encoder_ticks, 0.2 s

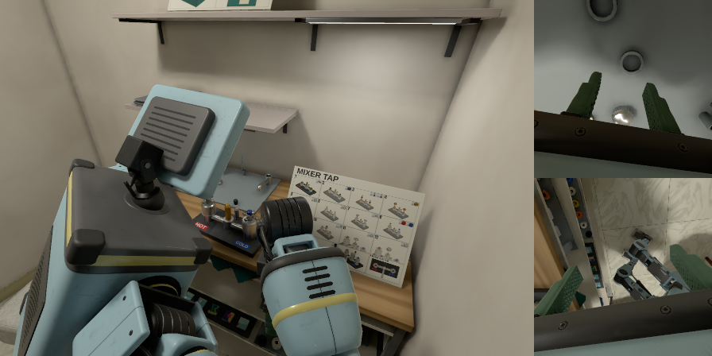R joints 156 72 -82 135 -52 110 -59, 299 -301 218, 0 0 -100, -77 -63 0, 110. L joints 124 75 -84 77 -91 97 -97, 498 584 65, 0 0 -100, 99 -15 0, 52. Torso joints 336. Base. Camera 99 -544 687, 48 72 -51, 83 -55 1
3827,2869,1113,3581,1455,3296,1376,110,3455,2897,1087,2919,1013,3156,949,52,336,0,0,2048

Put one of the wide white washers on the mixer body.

3827,2869,1112,3581,1455,3296,1376,110,3449,2872,1096,2770,991,3147,773,52,336,0,0,2048
